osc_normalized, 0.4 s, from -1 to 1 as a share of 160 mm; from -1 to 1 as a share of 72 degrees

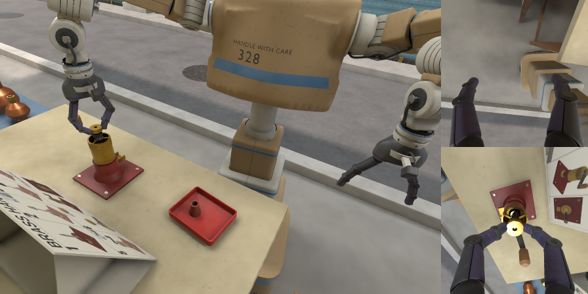R 421 -390 982, 0 0 -100, 88 -48 0, 23, tips 0 -19 146, 0 20 146. L 338 330 955, 0 0 -100, 0 -100 0, 126, tips 0 75 146, 0 -74 147. Base. Camera 842 93 1368, -76 -23 -61, -33 94 6

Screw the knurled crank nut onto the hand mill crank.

[0.006, -0.005, 0.007, 0.001, 0.001, 0.055, 0.57, 0.000, -0.117, 0.039, 0.000, 0.158, 0.054, 0.000, 0.000, 0.000, 0.000, 0.000, 0.000, -1.00, 0.000, 0.000, 0.000, 0.000, 0.000, 0.000, 0.000, 0.000, 0.000]
